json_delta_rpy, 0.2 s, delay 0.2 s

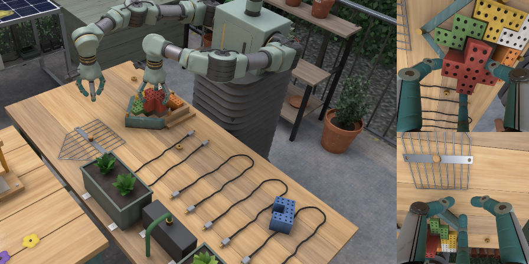R 665 -220 150, 0 0 -100, -42 -91 0, 34, tips 0 -25 146, 21 12 147, -22 13 147. L 467 -81 132, 0 -1 -100, -71 -71 1, 77, tips 0 48 147, 40 -22 147, -41 -22 147. Base. Camera 1223 887 1053, -55 -51 -67, -73 68 8

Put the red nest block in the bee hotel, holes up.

{"left": {"position": {"x": 0.4, "y": -0.1, "z": -7.8}, "grip": 0.44}}
